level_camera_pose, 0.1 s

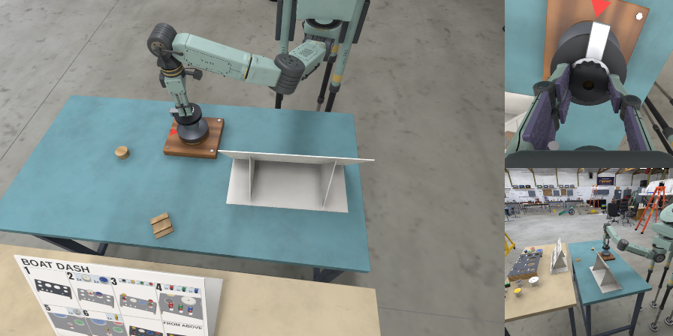R -254 673 681, 1 100 0, -11 0 99, 42. Base. Camera 858, -2 85 53, 100 3 0
R436668420501600500489500599042 B500500500

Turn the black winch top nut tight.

R436668420500600501489499599058
